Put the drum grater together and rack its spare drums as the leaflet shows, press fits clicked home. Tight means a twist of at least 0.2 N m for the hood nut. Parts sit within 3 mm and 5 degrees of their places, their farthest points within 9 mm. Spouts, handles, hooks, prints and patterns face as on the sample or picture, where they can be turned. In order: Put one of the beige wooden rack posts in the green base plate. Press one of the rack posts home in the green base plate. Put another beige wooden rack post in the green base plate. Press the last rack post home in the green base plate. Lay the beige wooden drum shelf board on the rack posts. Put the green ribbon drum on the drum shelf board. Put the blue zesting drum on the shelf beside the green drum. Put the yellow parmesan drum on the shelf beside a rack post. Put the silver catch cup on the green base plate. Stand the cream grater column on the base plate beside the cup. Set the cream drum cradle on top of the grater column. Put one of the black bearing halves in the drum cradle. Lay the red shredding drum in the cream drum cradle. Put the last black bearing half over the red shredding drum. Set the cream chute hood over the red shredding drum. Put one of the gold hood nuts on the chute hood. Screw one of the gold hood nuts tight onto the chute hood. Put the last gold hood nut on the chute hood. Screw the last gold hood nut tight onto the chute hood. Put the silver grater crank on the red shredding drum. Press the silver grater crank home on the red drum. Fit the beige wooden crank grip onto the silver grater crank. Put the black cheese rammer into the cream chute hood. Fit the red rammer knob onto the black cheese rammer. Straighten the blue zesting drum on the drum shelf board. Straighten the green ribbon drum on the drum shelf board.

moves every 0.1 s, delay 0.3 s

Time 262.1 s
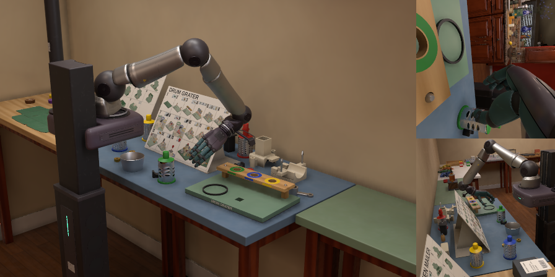C519 R489701752429569513476493403045t516527624i520588628m504587625r487596622l472597606e489598735

R466510511505494511500
R475508507503496507500
R484506504
R491504501
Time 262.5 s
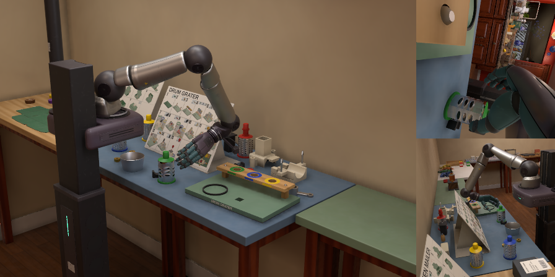C519 R474705757416554510487498401080t515500625i521595626m504595625r487596622l472597606e492604737

hold
hold
hold
hold
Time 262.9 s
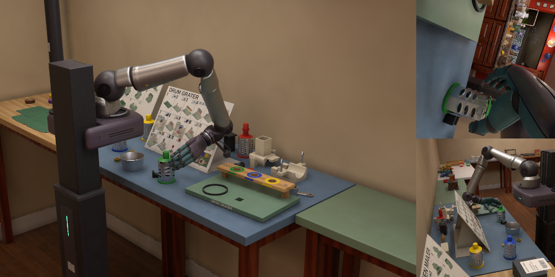C519 R469707758414550508490500401081t515499625i521595625m504595625r487596622l472597606e492606738

R497501500
R495502501
R493503501
R493503501
R493503501
R492503501500501500500
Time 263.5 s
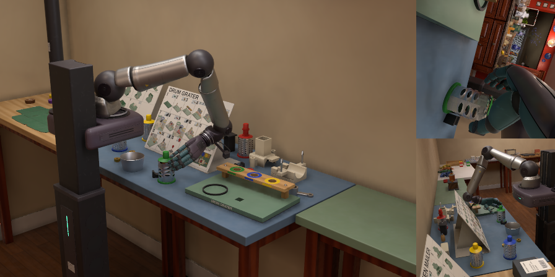C519 R468707758414550509490500401081t515499625i521595625m504595625r487596622l472597606e492606738

R492503501
R492503501
R493504501
R493504501
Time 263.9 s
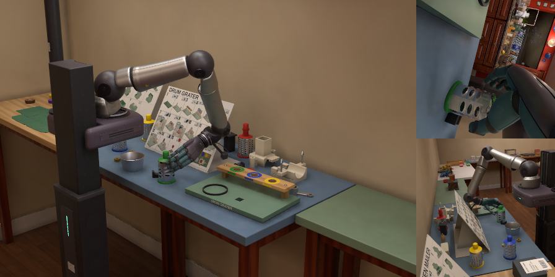C519 R466708759414550509489500401081t515499625i521595625m504595625r487596622l472597606e493607738

R493504501
R492503500
R492503500
R492503500
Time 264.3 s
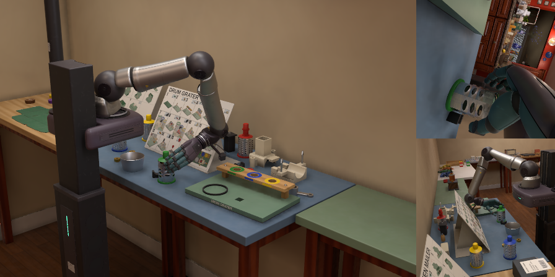C519 R464710759414550509489500401081t515499625i521595625m504595625r487596622l472597606e493608738

R493503501
R493503501
hold
hold
